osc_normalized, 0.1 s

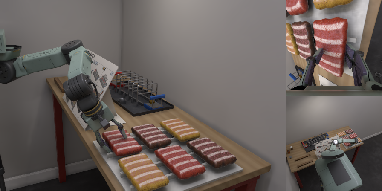R 554 -565 41, 51 2 -86, -86 -4 -51, 62. Base. Camera 276 -1334 505, 42 84 -34, 90 -43 5

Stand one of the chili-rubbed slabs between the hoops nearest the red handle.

[-0.002, 0.006, 0.002, 0.000, 0.000, 0.000, 0.13, 0.000, 0.000, 0.000]
